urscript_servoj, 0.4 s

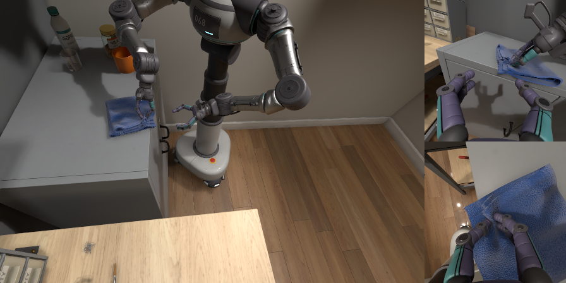R joints 72 21 90 91 51 65 -52, 412 -15 927, 43 20 -88, 60 -79 12, 4, tips 0 -10 98, 8 4 98, -8 7 99. L joints 66 53 63 118 -53 45 39, 355 89 944, 80 -56 -21, -54 -83 14, 52, tips 0 32 96, 8 -32 97, -8 -31 97. Torso joints 400. Camera 676 415 1480, -50 -28 -82, -61 79 10
servoj([1.2613, 0.3722, 1.5645, 1.5870, 0.8910, 1.1274, -0.9091]) # right
rq_move(243) # right
set_thumb([0.000, -0.010, 0.098]) # right
set_index([0.008, 0.004, 0.098]) # right
set_middle([-0.008, 0.007, 0.099]) # right
servoj([1.1517, 0.9233, 1.1076, 2.0577, -0.9245, 0.7880, 0.6816]) # left
rq_move(95) # left
set_thumb([0.000, 0.032, 0.096]) # left
set_index([0.008, -0.032, 0.097]) # left
set_middle([-0.008, -0.031, 0.097]) # left
set_torso([0.400])

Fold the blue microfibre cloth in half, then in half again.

servoj([1.2662, 0.3705, 1.5663, 1.5875, 0.8961, 1.1314, -0.9094]) # right
rq_move(255) # right
set_thumb([0.000, 0.019, 0.079]) # right
set_index([0.008, -0.017, 0.084]) # right
set_middle([-0.008, -0.015, 0.085]) # right
servoj([1.1507, 0.9216, 1.1027, 2.0530, -0.9417, 0.7898, 0.6718]) # left
rq_move(88) # left
set_thumb([0.000, 0.034, 0.096]) # left
set_index([0.008, -0.033, 0.097]) # left
set_middle([-0.008, -0.033, 0.097]) # left
